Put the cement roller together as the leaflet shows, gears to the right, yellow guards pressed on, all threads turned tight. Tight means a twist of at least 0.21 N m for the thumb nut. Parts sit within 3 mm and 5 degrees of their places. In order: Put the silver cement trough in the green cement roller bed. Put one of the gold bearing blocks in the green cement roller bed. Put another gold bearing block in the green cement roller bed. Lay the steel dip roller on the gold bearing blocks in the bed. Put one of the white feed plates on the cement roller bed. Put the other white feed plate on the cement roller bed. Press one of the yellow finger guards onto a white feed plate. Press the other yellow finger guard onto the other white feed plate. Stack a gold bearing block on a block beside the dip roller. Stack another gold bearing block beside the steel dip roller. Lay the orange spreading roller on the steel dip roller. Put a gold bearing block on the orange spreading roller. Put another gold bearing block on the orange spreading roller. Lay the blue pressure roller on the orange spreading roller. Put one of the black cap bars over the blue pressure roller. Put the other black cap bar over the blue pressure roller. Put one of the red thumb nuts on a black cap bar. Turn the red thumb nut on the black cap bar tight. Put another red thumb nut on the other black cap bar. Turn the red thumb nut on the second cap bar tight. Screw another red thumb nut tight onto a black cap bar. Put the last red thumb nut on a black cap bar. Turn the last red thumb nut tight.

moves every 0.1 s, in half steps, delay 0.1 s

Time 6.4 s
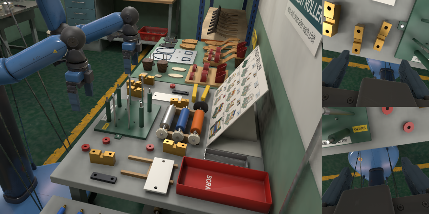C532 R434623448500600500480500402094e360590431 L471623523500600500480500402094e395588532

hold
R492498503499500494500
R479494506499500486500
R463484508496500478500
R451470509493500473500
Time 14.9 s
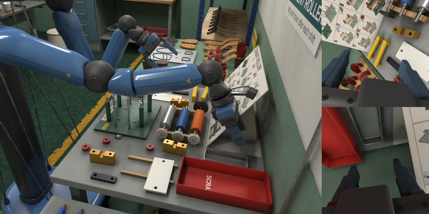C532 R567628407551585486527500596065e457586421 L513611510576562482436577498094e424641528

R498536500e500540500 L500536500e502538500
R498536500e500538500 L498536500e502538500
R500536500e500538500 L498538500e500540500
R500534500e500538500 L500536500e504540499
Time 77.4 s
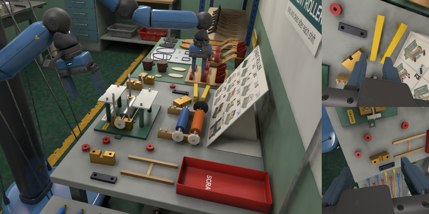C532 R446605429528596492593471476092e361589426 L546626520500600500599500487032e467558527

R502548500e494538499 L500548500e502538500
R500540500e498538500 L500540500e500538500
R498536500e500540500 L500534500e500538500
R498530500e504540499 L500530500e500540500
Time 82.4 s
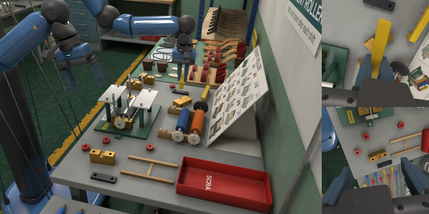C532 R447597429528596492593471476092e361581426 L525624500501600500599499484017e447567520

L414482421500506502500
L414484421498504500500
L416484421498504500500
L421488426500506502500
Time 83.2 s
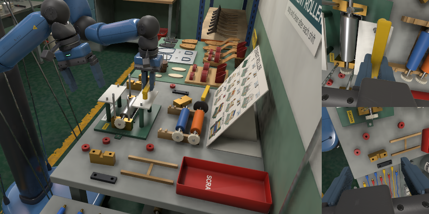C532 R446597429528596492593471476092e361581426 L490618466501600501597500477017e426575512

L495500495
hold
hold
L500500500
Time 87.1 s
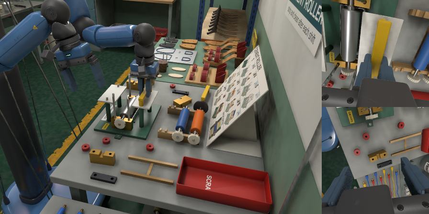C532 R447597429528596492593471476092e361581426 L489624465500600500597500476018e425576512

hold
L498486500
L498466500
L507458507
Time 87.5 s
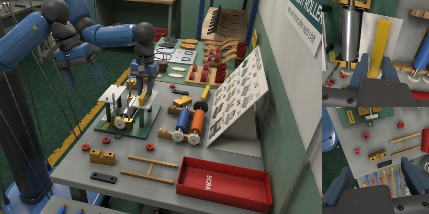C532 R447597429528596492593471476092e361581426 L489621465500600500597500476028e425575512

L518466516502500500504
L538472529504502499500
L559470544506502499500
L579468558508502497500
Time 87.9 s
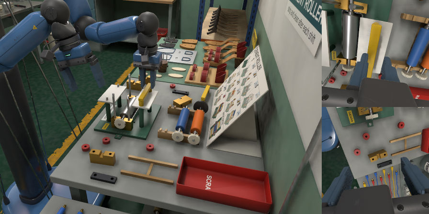C532 R446597429528596492593471476092e361581426 L493614469501600501597500475028e429574512

L592470568512504496500
L599470575512506496500
L602470577512504496500
L602472577512504496500
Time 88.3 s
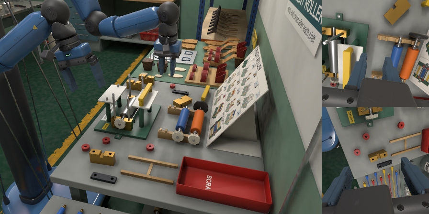C532 R447597429528596492593471476092e361581426 L515607486503600509596500472032e445567512

L602472577511504494500
L599472575511504494500
L601472575512506496500
L599472573510506497500
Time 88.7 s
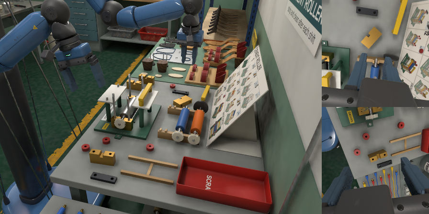C532 R447597429528596492593471476092e361581426 L535601501506598516595500469032e457559514

L593474570509504495500
L575478556507502495500
L552484539506502497500
L529490520504502497500
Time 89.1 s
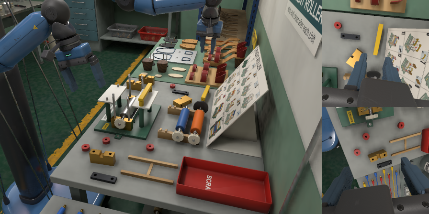C532 R447597429528596492593471476092e361581426 L556595517508597523594500466032e473541518

hold
hold
hold
hold
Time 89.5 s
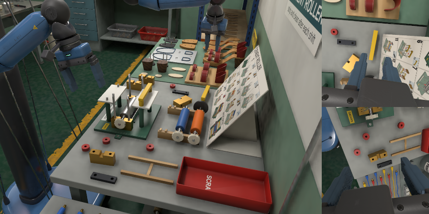C532 R446597429528596492593471476092e361581426 L558595519509597524594500466032e474540519

hold
hold
R500506500e500506500 L500506500e502504500
R500518500e500518500 L500518500e502516500
R500530500e500530500 L500528500e502528500
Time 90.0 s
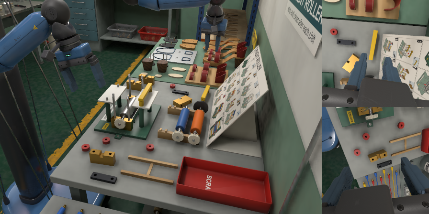C532 R447599429528596492593471476092e361583426 L558596519509597524594500466032e474541519

R500538500e498538500 L500538500e500536500
R500546500e494540499 L500546500e500538500
R500546500e494538499 L500546500e500538500
R498540500e498538500 L500540500e500538500
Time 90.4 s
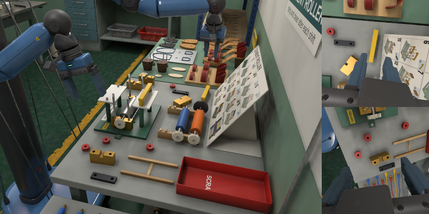C532 R447608429528596492593471476092e360591426 L558605519509597524594500466032e474550519

R498536500e500540500 L500536500e500538500
R500538500e500540500 L498538500e500538500
R500536500e500538500 L500536500e500538500
R500538500e500538500 L500538500e500538500
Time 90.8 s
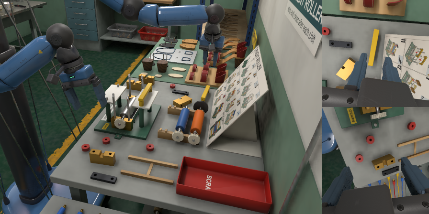C532 R447616429528596492593471476092e360598426 L558613519509597524594500466032e474556519

R500536500e500538500 L500536500e500538500
R500538500e500538500 L500538500e500538500
R500538500e498540500 L500538500e502538500
R498538500e498540500 L498538500e500538500
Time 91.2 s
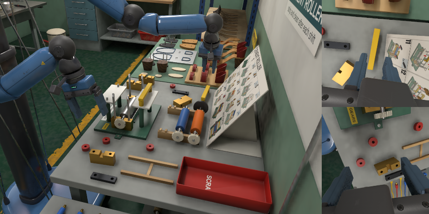C532 R447626429528596492593471476092e360608426 L558623519509597524594500466032e474567519

R498536500e500538500 L498536500e500538500
R500536500e500538500 L500536500e500536500
R500536500e500538500 L500536500e502536500
R500536500e500538500 L500534500e500536500
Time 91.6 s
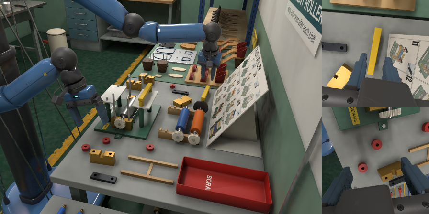C532 R447633429528596492593471476092e360615426 L558630519509597524594500466032e474573519

R500534500e502538500 L500534500e500538500
R500530500e504540501 L500532500e500538500
R500522500e508538501 L500522500e500536500
R500512500e504522501 L500510500e500520500
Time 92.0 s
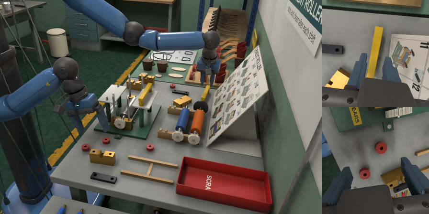C532 R447641429528596492593471476092e360623426 L558638519509597524594500466032e474582519

Re500506500
L498500500
hold
hold
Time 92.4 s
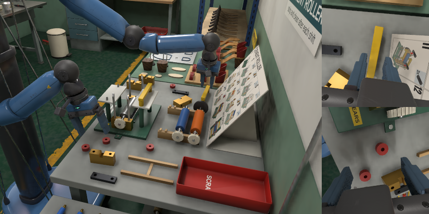C532 R447642429528596492593471476092e361626426 L558639519509597524594500466032e474585519

L500506500
L500528500
L500548500
L498552498
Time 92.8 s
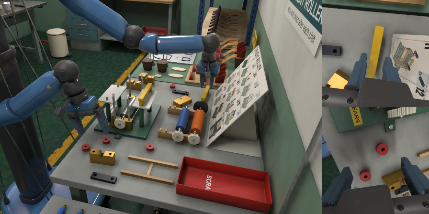C532 R447642429528596492593471476092e361626426 L558644519509597524594500466032e474584519

L498542498
L500522500
L500506500
hold
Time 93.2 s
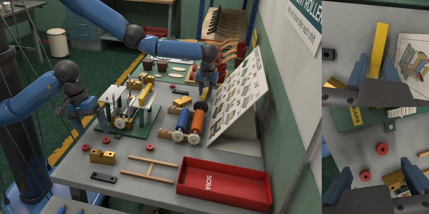C532 R447642429528596492593471476092e361626426 L558651519509597524594500466032e475583518

L500500500500500500475
hold
hold
hold
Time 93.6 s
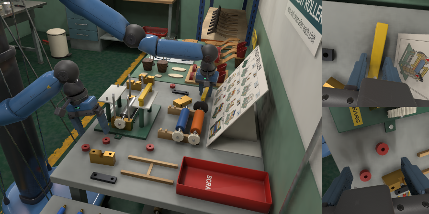C532 R447642429528596492593471476092e361626426 L558651519509597524594500466022e475583518

hold
hold
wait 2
R498496500 L498496500
R498488500e498490500 L498488500e502488500
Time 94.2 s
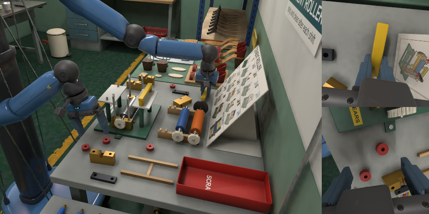C532 R447642429528596492593471476092e361626426 L558651519509597524594500466017e475583518

R500478500e498476500 L500476500e504470499
R500466500e498464500 L500464500e502460500
R498458500e500460500 L498456500e500458500
R500448500e504458501 L498448500e500458500
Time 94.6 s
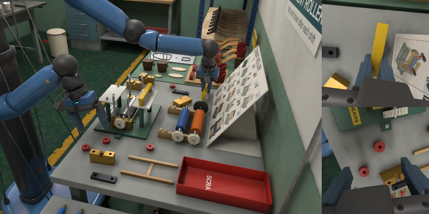C532 R447636429528596492593471476092e361621426 L558645519509597524594500466017e475578518

R500444500e508458501 L500444500e500458500
R500452500e502458500 L500452500e500458500
R500458500e498458500 L498458500e502456500
R498456500e500458500 L498456500e502456500
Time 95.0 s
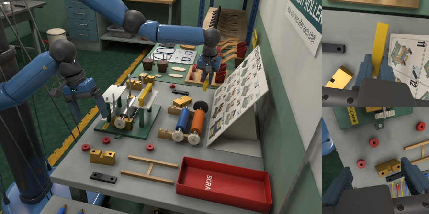C532 R447625429528596492593471476092e362611426 L558634519509597524594500466017e475569518

R498456500e500458500 L500456500e502456500
R500458500e500458500 L500458500e502456500
R500460500e498458500 L498458500e500456500
R500458500e498458500 L498456500e500456500
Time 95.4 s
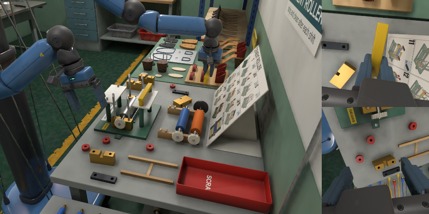C532 R447614429528596492593471476092e362599426 L558623519509597524594500466017e475557518

R500456500e500458500 L500456500e502456500
R500456500e500458500 L500458500e502456500
R498458500e498458500 L498458500e502456500
R498458500e498458500 L498456500e500456500
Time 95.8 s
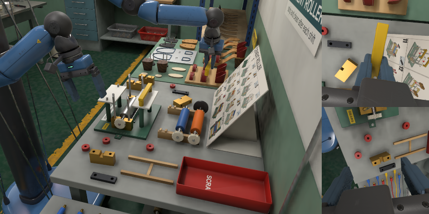C532 R447605429528596492593471476092e362592426 L558614519509597524594500466017e475550518

R500462500e496458501 L500460500e502456500
R500470500e492458499 L500470500e504454499
R500482500e492470499 L498482500e502470500
Re498490500 L500492500e502488500
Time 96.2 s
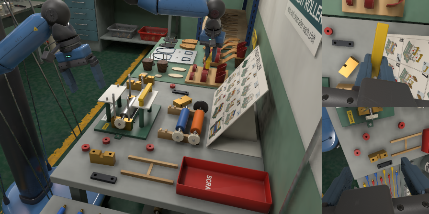C532 R447598429528596492593471476092e361582426 L558607519509597524594500466017e475540518

R500498500
hold
hold
hold
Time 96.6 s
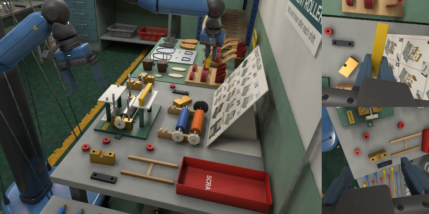C532 R447598429528596492593471476092e361581426 L558607519509597524594500466017e475538518

L487498496501510504500
L470498490499522506500
L451500481497538510500
L436502475496552515500
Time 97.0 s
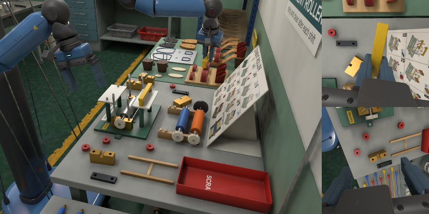C532 R447598429528596492593471476092e361581426 L554606517509597523589503454017e472543518

L427502470494560515500
L421502467494566515500
L419504467494568513500
L421504467493568511500
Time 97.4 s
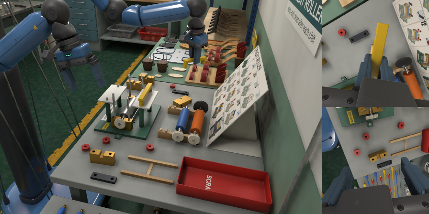C532 R447598429528596492593471476092e361581426 L538607510508599515557508418017e458559519

L420504465493568511500
L420504465491568509500
L421504467491568507500
L419504467492570503500
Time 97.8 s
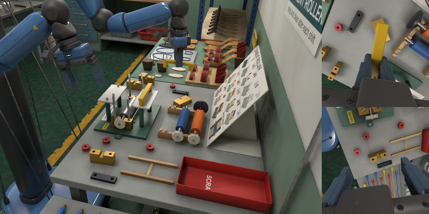C532 R447598429528596492593471476092e361581426 L518608501506600504501504400017e440571520

L416504465492570501500
L417504467492568501500
L417502467492568499500
L417502467490568497500
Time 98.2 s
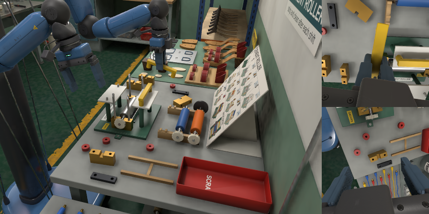C532 R447598429528596492593471476092e361581426 L499609493506600495450498413017e425577523

L413502470491568495500
L411500472491568493500
L410500474491568495500
L412504474494568497500
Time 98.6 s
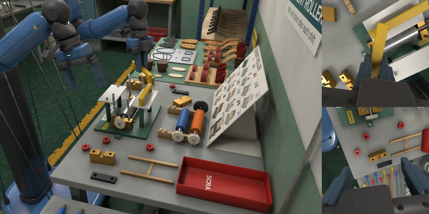C532 R447598429528596492593471476092e361581426 L479609487505599485413497451017e409581527

L419514471494568497500
L429522468492566497500
L437528466492562497500
L447532469492556497500
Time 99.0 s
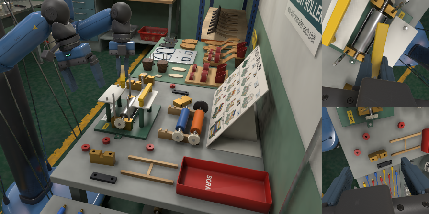C532 R447598429528596492593471476092e361581426 L463614479499598478400499500017e399582532

L460528475492544499500
L473520484494530499500
L485510494
L496502499498504500500
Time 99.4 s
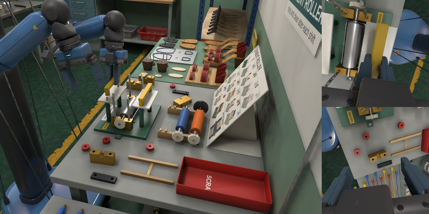C532 R447598429528596492593471476092e361581426 L457618476494597475403500523017e396582534

hold
hold
hold
L500502500
L500508502
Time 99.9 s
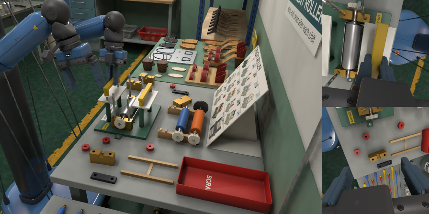C532 R447598429528596492593471476092e361581426 L457618475494596474403500524017e396582534

L500510502
L500510500
L500510500
L500508500
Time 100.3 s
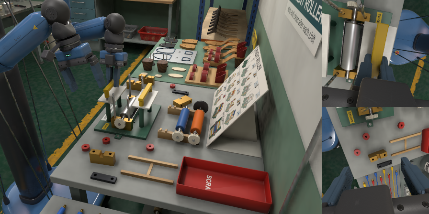C532 R447598429528596492593471476092e361581426 L457621476494596475403500524017e395582534

L500508500
L500510500
L500510500
L500510500
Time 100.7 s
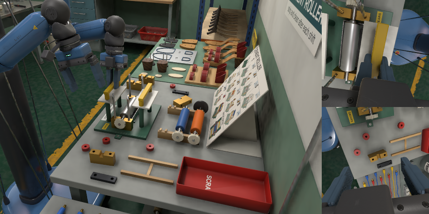C532 R447598429528596492593471476092e361581426 L457623476494597475403500524017e395582534

L500510500
L500514500
L500518500
L500522500
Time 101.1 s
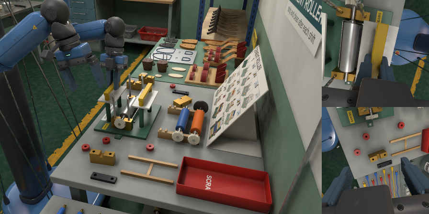C532 R446597429529596492593471476092e361581426 L457623476494596474403500524017e395582534

hold
hold
L500514500
L500506500
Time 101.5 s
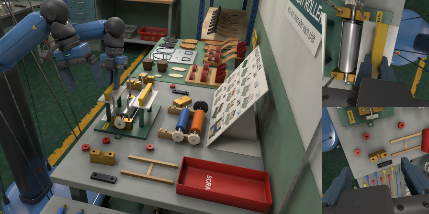C532 R446597429529596492593470476092e361581426 L456624476494596474403500524017e395582534

L500500500
L500494500
hold
hold
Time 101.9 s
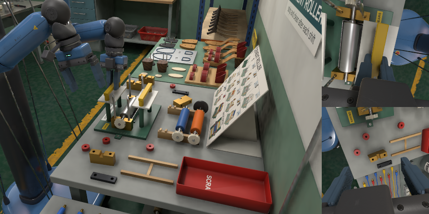C532 R447598429528596492593471476092e361581426 L456624476494596474403500524017e395582535

hold
L498498500
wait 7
R503516492508498501500 L500500500500500500511
R507534481519496503500
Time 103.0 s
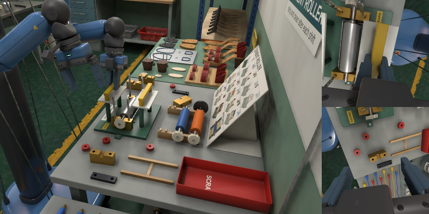C532 R447598429528596493593471477092e361581427 L456624476494596474403500524017e395582535

R512554470527494506500
R517568463533492507500
R520576459538490509500 L500500500
R522580457540490509500 L500496500
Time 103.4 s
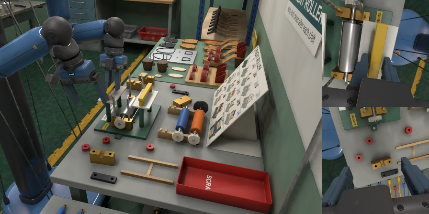C532 R450611422522596517595482476092e365581430 L456624476494596474403500524028e395582535

R522578455539490507500 L503476506
R520574457539492507500 L504456512500498502500
R517566461535492505500 L507458519502492502500
R514556468529494504500 L510468529504486501506
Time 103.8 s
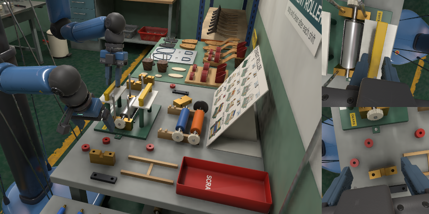C532 R455628412515587547598495480092e379582424 L457617478494596474403500523028e396582534

R509540477521496503500 L519472552504472501500
R504524485512498502500 L529476579506456501500
R501512496 L538486600508444501500
R500504500500500502500 L546496613508436503500
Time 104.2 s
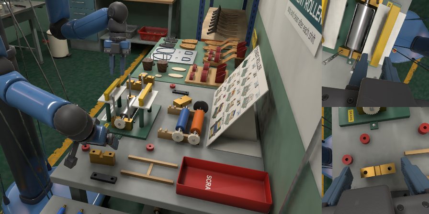C532 R457636407511579560598499482092e386580418 L462612491499597477400498496034e393582534

L551504618508434503500
L553514618508434501500
L552528614506434499500
L550542610504436499500
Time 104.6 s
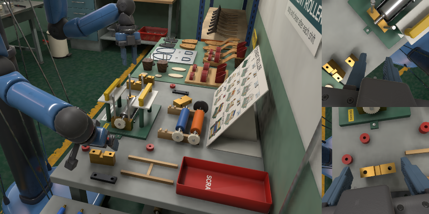C532 R457636407511580560598500482092e386580418 L473613517507598483414498449034e394582532

L545556605504440497500
L542566599501444496500
L537572590501450494500
L531570576501456494500
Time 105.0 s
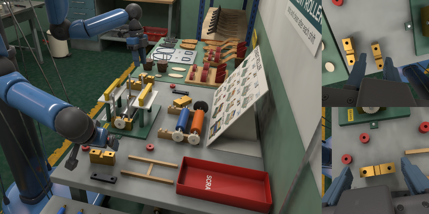C532 R457637407511580560598500482092e386580418 L481624537514598488441499419034e396582532

L524558557501466496500
L517542538502478498500
L509522519500488498500
hold
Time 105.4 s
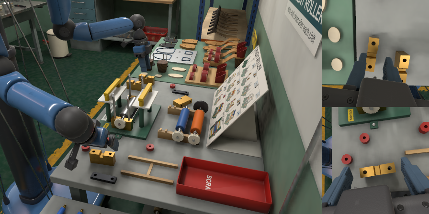C532 R457636407511580559598500482092e386580418 L487637550519598493464500407034e399582532

hold
hold
R498532500
R498564500500498500500
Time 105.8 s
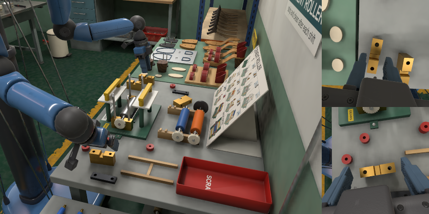C532 R457637407511580559598500482092e386580418 L487638551520598493465500406034e399582532

R500566500
R500552498
R498530498
hold
